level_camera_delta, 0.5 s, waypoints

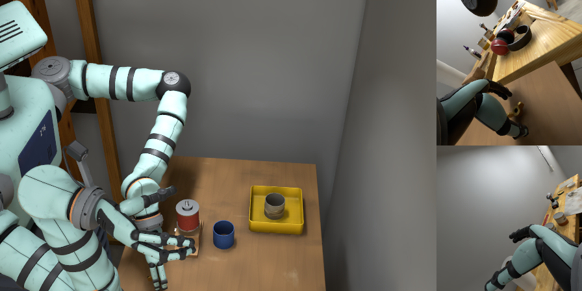R -60 504 494, 95 7 30, 29 13 -95, 81, tips 13 -10 103, 18 89 104, 3 90 105. L -156 942 738, 1 100 1, -39 0 92, 62, tips 13 -4 105, 19 -76 106, 5 -79 105. Base. Camera 965, 0 61 79, 100 1 0

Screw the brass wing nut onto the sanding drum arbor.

R500500500 L500512500500504500468t500487500i501514500m500520500 B500500500
